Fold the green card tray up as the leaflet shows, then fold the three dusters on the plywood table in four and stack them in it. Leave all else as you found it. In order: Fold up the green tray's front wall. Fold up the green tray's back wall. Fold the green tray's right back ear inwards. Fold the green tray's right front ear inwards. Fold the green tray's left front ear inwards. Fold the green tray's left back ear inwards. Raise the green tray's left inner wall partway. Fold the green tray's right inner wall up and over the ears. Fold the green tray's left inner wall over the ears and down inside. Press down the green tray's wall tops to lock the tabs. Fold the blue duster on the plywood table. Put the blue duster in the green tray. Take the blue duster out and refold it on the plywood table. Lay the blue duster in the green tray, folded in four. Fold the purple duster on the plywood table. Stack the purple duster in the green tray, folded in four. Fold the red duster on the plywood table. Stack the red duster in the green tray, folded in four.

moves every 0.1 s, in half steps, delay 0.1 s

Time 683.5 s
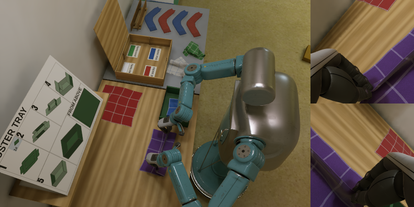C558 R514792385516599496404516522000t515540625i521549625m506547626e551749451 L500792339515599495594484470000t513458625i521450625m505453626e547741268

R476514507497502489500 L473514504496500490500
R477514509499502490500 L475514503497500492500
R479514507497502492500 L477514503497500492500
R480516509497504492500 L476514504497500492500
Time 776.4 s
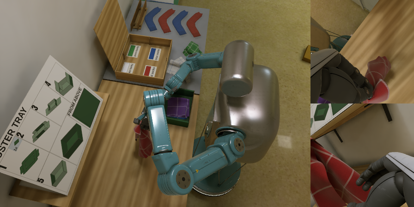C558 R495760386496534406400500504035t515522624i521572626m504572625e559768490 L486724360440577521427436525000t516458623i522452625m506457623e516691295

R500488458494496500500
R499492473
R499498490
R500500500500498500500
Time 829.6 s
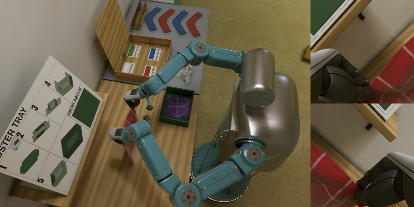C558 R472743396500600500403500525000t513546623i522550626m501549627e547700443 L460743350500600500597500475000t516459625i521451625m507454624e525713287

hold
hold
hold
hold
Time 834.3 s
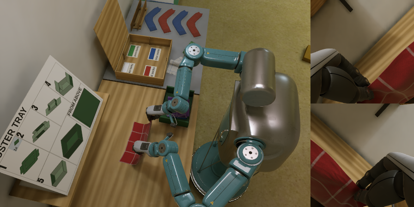C558 R493772394484599504404484525000t513546623i522550626m501549627e546717455 L480771348484599504595517475000t516460626i521451625m507454624e537727271

R527522493500500494500 L527522493499500496500
R527518493500500494500 L528522491499500496500
R527520493499500496500 L528522491499500496500
R527520493499500496500 L528522494497500494500
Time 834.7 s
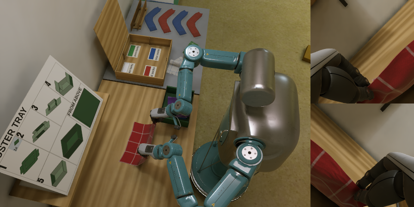C558 R500777392489599503404488525000t513546623i522550626m501549627e546718455 L487777346487599503596513475000t516460625i521451625m507454624e540728269

R528522494499500493500 L528522494499500493500
R527522493499500493500 L527522493499500493500
R527520493499500493500 L528522491499500493500
R527520493499500493500 L530522493499500493500
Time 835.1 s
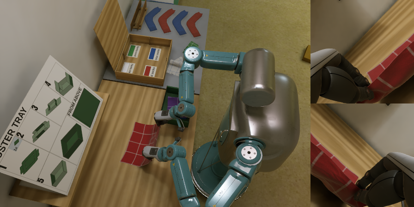C558 R506782390493600502403492525000t513546623i522550626m501549627e546721455 L493781345492600502596508475000t516460625i521451625m507454624e541729267

R528520494499500493500 L528520494499500493500
R528520494499500493500e500508497 L528520494499500493500
R528520491499500493500e500506494 L528520491499500493500
R528518491499500493500 L528520491497500492500
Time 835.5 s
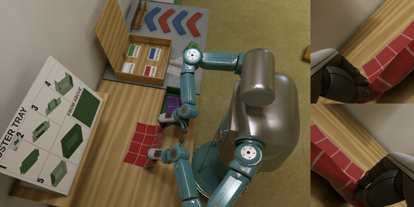C558 R512786389498600501403497525000t513546623i522550626m501549627e546724454 L499786343497600501597503475000t516460625i521451625m507454624e543730266

R527518493499500493500 L530520493497500492500
R528518494499502493500 L530520493497500492500
R528518494497500492500 L530518493499500493500
R530518493497500492500 L530518493497500492500
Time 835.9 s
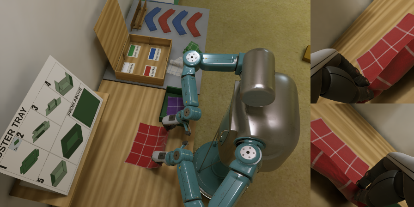C558 R517789388502600500403502525000t513546623i522550626m501549627e546726453 L505789341502600499597498475000t516460625i521451625m507454624e545730264

R530516493497500492500 L530518493499500490500e506496494
R528516491497500492500 L530516493499500490500e504494496
R528516491499500490500 L531516491497500492500
R527514493499500490500 L530514493497500492500
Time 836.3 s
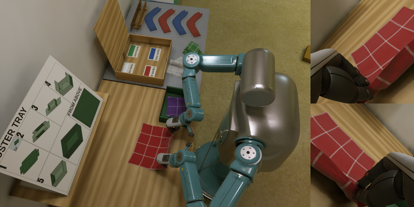C558 R525794386509600498404509525000t513546623i522550626m501549627e546730453 L512793340509600498596491475000t516460625i521451625m507454624e547730263

R518508496 L518510496
L507504499
hold
hold
hold
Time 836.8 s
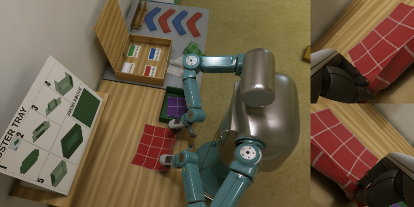C558 R528795385512599497404513525000t513546623i522550626m501549627e546731452 L516795339512599497596488475000t516460625i521451625m507454624e547730263

hold
R499500501
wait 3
R490494501 L490492504500500497500
R480486506499500499500e499484507 L480486506499500496500
R477484509499500496500 L476484507
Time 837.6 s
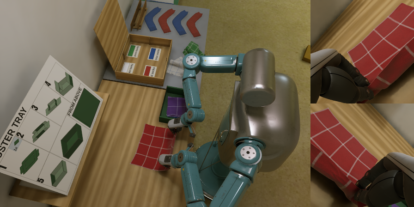C558 R527794385512599497404513525000t513546623i522550626m501549627e546731453 L515794339513599497596487475000t516460625i521451625m507454624e547730263

R477486509499500496500 L477486509499500496500
R476490507499500496500 L476488507
R475492506 L475492506499500496500
R475492506500500497500 L473494507
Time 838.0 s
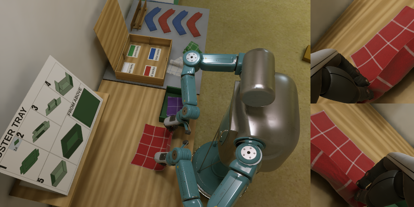C558 R522792387515599496404516525000t513546623i522550626m501549627e546729455 L510791341515599496596484476000t516460625i521451625m507454624e544730265

R473494507499500496500 L473494507500500497500
R473496507499500496500 L473494507499500496500
R473496507499500496500 L473496507499500496500
R473496507 L473498507499500496500
